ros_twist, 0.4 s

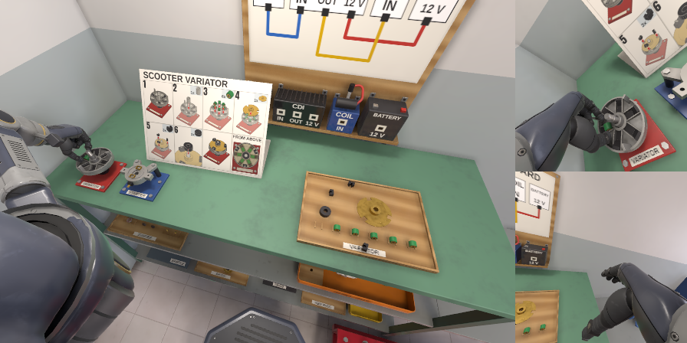R 339 -408 1131, 46 15 -87, 81 -46 36, 96, tips 15 -12 123, 21 106 124, 4 106 125, -13 107 122, -28 104 102. L 404 706 886, 0 8 -100, -100 -9 0, 11, tips 15 -28 124, 15 -65 125, 7 -43 70, -10 -40 62, -22 -40 55. Base. Head 18 52. Camera 104 24 1423, 59 19 -78, 31 -95 0

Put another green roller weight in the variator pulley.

right_twist: {linear: {x: 0.000, y: 0.000, z: 0.000}, angular: {x: 0.00, y: 0.00, z: 0.00}}
right_gripper: {position: 0.096}
right_thumb: {thumb_x: 0.000, thumb_y: 0.000, thumb_z: 0.000}
right_index: {index_x: 0.000, index_y: 0.000, index_z: 0.000}
right_middle: {middle_x: 0.000, middle_y: 0.000, middle_z: 0.000}
right_ring: {ring_x: 0.000, ring_y: 0.000, ring_z: 0.000}
right_little: {little_x: 0.000, little_y: 0.000, little_z: 0.000}
left_twist: {linear: {x: 0.006, y: -0.142, z: 0.130}, angular: {x: -0.16, y: -0.01, z: 0.00}}
left_gripper: {position: 0.012}
left_thumb: {thumb_x: 0.000, thumb_y: 0.000, thumb_z: 0.000}
left_index: {index_x: 0.000, index_y: 0.000, index_z: 0.000}
left_middle: {middle_x: 0.001, middle_y: -0.002, middle_z: 0.005}
left_ring: {ring_x: 0.000, ring_y: 0.000, ring_z: 0.005}
left_little: {little_x: -0.001, little_y: -0.001, little_z: 0.004}
cmd_vel: {linear: {x: 0.000, y: 0.000}, angular: {z: 0.000}}
head: {pan: 0.00, tilt: 0.00}
